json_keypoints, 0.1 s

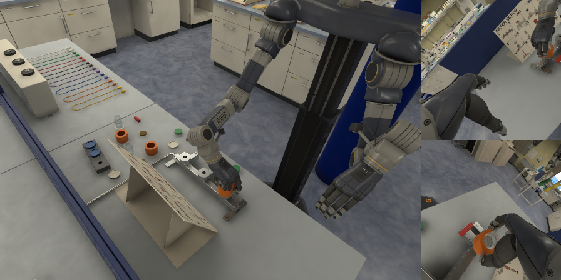R 521 -29 106, 0 -1 -100, -24 97 -1, 62, tips 15 8 124, 24 85 125, 7 85 125, -10 41 66, -22 39 59. L 443 299 292, 0 0 -100, -96 28 0, 96, tips 15 12 123, 21 -106 124, 4 -106 125, -13 -107 122, -28 -104 102. Base. Camera 1007 328 895, -54 -50 -68, -71 70 4
{"right": {"points": [520.2, -27.9, 226.4, 530.4, -68.6, 106.7, 510.8, 11.3, 106.1], "thumb": [15.0, 7.9, 124.4], "index": [23.8, 85.0, 125.4], "middle": [6.6, 85.4, 125.4], "ring": [-9.7, 40.7, 65.5], "little": [-21.6, 39.3, 59.4]}, "left": {"points": [443.1, 299.1, 412.4, 387.1, 314.9, 292.6, 498.6, 283.0, 292.3], "thumb": [15.0, 12.0, 123.1], "index": [21.1, -105.7, 124.2], "middle": [4.0, -106.2, 125.3], "ring": [-12.5, -106.9, 121.5], "little": [-28.1, -104.4, 102.2]}, "base": [0.0, 0.0, 0.000]}

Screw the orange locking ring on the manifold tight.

{"right": {"points": [521.0, -28.6, 228.5, 536.0, -66.3, 108.3, 505.5, 10.1, 108.7], "thumb": [14.8, 8.1, 124.4], "index": [23.8, 85.2, 125.3], "middle": [6.6, 85.6, 125.4], "ring": [-9.7, 40.7, 64.9], "little": [-21.4, 39.3, 59.5]}, "left": {"points": [443.5, 299.7, 412.2, 387.3, 315.6, 292.4, 498.8, 283.7, 292.0]}, "base": [-0.1, 0.0, 0.000]}
